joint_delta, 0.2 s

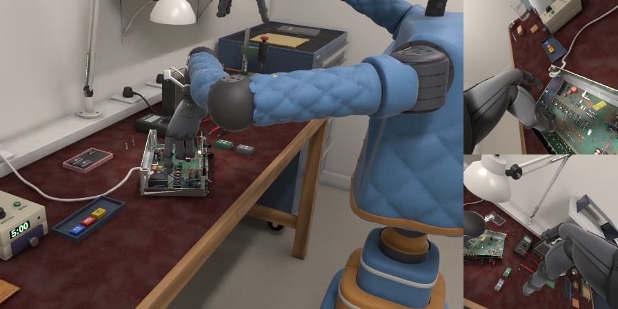R joints 118 10 -74 91 -105 103 -102, 498 19 375, 0 0 -100, 100 0 0, 96, tips 17 -13 122, 29 106 124, 6 107 125, -18 107 121. L joints 86 40 -85 97 70 -115 150, 513 276 80, -2 -15 -99, 11 -98 15, 54, tips 17 1 124, 28 -94 125, 6 -44 75, -13 -40 67. Torso joints 345. Camera 31 1116 546, 36 -83 -42, -90 -42 7

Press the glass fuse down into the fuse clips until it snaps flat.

R501500501499501501500500 L517475457444558519551500t500499500i500500500m500500499r500500500 T499
